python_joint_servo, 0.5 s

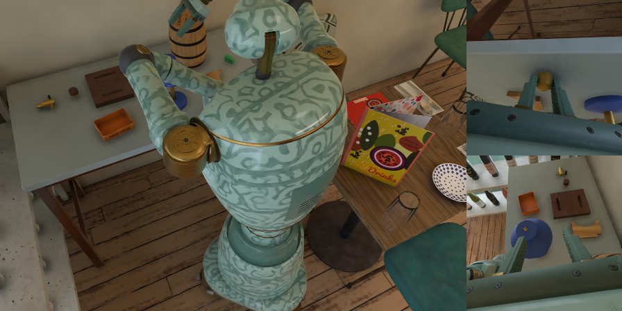R joints 97 36 -67 94 -99 78 -47, 563 -48 1108, 19 71 -68, 98 -19 8, 60. L joints 110 -6 -124 116 -153 69 -89, 388 -85 842, 44 -28 -85, 53 85 -1, 25. Torso joints 276. Base. Camera -384 491 1850, 45 -38 -81, -63 -78 2
right.servo_j([1.686, 0.634, -1.176, 1.638, -1.728, 1.355, -0.822])
right.gripper.move(0.060)
left.servo_j([1.924, -0.099, -2.170, 2.023, -2.669, 1.206, -1.553])
left.gripper.move(0.025)
torso.move(0.276)
base.move(0.000, 0.000, 0.000)

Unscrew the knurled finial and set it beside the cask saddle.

right.servo_j([1.686, 0.633, -1.176, 1.637, -1.728, 1.355, -0.823])
left.servo_j([1.913, -0.103, -2.178, 2.019, -2.683, 1.207, -1.545])
left.gripper.move(0.065)
